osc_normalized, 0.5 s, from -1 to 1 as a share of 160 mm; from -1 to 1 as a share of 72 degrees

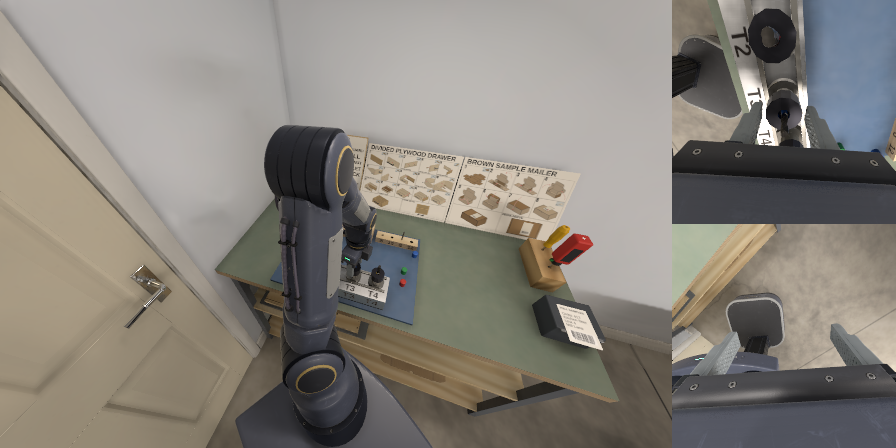R 391 -279 1196, 0 0 -100, 0 -100 0, 110. L 320 368 981, 0 0 -100, 92 38 0, 51. Base. Head 54 45. Camera 20 66 1597, 42 57 -71, 80 -59 0

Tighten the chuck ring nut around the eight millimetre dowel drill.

[0.000, -0.003, 0.000, 0.000, 0.000, 0.000, -1.00, -0.002, -0.001, -0.034, 0.002, 0.002, -0.002, 0.43, 0.000, 0.000, 0.000, 0.000, 0.000]
